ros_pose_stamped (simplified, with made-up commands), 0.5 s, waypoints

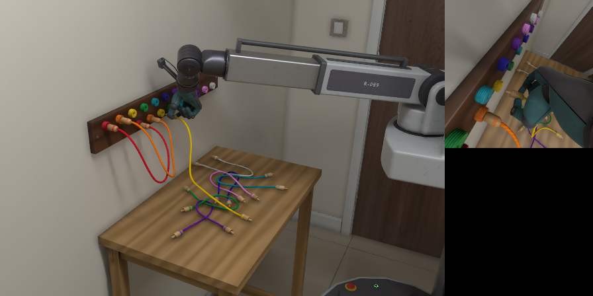R 756 302 263, 38 30 -87, -5 -94 -34, 0, tips 17 36 105, 19 58 103, 7 32 70, -8 29 64, -17 31 56. Base. Camera 84 1475 784, 36 -84 -42, -92 -40 1
pose: {position: {x: 0.7557, y: 0.3021, z: 0.2634}, orientation: {x: -0.966, y: 0.060, z: -0.188, w: 0.166}}
gripper: {position: 0.0000}
thumb: {thumb_x: 0.0174, thumb_y: 0.0355, thumb_z: 0.1050}
index: {index_x: 0.0191, index_y: 0.0583, index_z: 0.1033}
middle: {middle_x: 0.0070, middle_y: 0.0325, middle_z: 0.0698}
ring: {ring_x: -0.0077, ring_y: 0.0289, ring_z: 0.0638}
little: {little_x: -0.0166, little_y: 0.0313, little_z: 0.0556}
base: {forward: 0.0000, left: 0.0000, turn_left: 0.000}

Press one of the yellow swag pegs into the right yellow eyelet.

pose: {position: {x: 0.7579, y: 0.3005, z: 0.2627}, orientation: {x: -0.966, y: 0.060, z: -0.189, w: 0.165}}
gripper: {position: 0.0002}
thumb: {thumb_x: 0.0191, thumb_y: 0.0494, thumb_z: 0.0953}
index: {index_x: 0.0222, index_y: 0.0434, index_z: 0.0941}
middle: {middle_x: 0.0070, middle_y: 0.0318, middle_z: 0.0693}
ring: {ring_x: -0.0077, ring_y: 0.0284, ring_z: 0.0613}
little: {little_x: -0.0166, little_y: 0.0308, little_z: 0.0551}
base: {forward: 0.0000, left: 0.0002, turn_left: 0.000}
